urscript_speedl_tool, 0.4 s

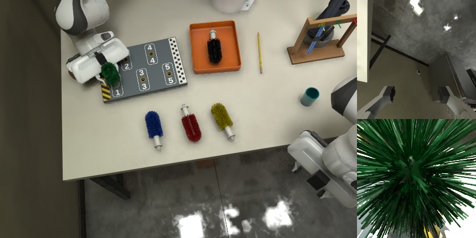R -285 957 533, 49 53 -70, -82 -1 -58, 33. L 294 843 151, -34 91 -24, 66 5 -75, 70. Camera 1013, -5 93 37, 100 6 0

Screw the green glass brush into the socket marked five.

speedl(in_tool([0.002, -0.020, 0.005, -1.00, 0.00, 0.65]), a=5) # right
rq_move(149) # right
speedl(in_tool([0.000, 0.000, 0.000, 0.00, 0.00, 0.00]), a=5) # left
rq_move(31) # left
